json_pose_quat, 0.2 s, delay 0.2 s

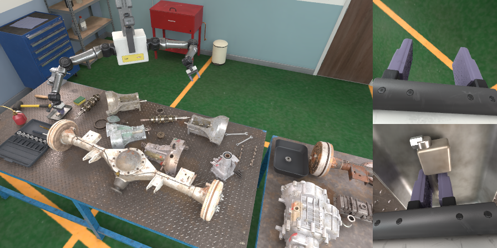R 396 -727 20, 0 0 -100, -55 -83 0, 13. L 506 510 225, 55 32 -77, -18 -85 -49, 62. Base. Camera 2259 -117 1473, -68 21 -70, 29 96 1
{"right": {"position": [0.396, -0.727, 0.020], "rotation": [0.000, -0.958, 0.288, -0.002], "gripper": 0.013}, "left": {"position": [0.506, 0.510, 0.225], "rotation": [0.217, -0.927, 0.159, -0.260], "gripper": 0.062}, "base": [0.000, 0.000, 0.000]}

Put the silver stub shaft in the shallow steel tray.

{"right": {"position": [0.396, -0.726, 0.019], "rotation": [-0.001, -0.958, 0.287, -0.002], "gripper": 0.000}, "left": {"position": [0.507, 0.509, 0.225]}}
